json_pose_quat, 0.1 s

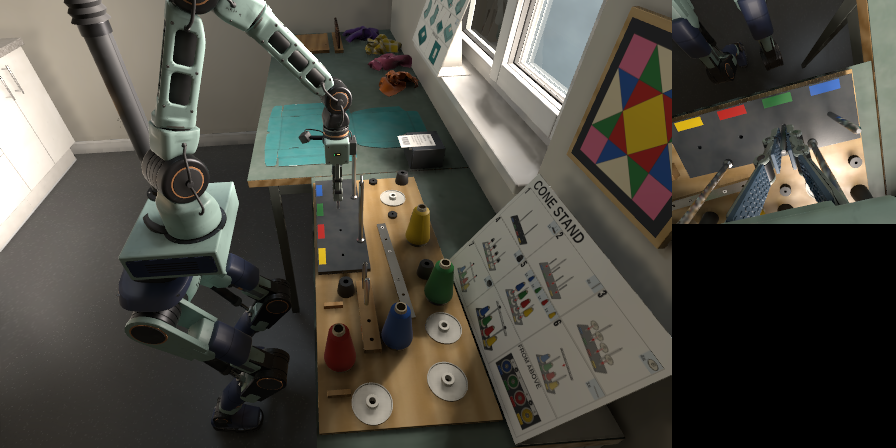R 385 140 82, -1 -1 -100, 0 100 -1, 9. Base. Camera 352 -696 727, 2 74 -67, 100 -6 -3
{"arm": {"position": [0.385, 0.140, 0.082], "rotation": [0.005, 0.001, -1.000, 0.003], "gripper": 0.009}, "base": [0.000, 0.000, 0.000]}

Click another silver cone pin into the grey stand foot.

{"arm": {"position": [0.385, 0.140, 0.080], "rotation": [0.005, 0.001, -1.000, 0.004], "gripper": 0.000}}
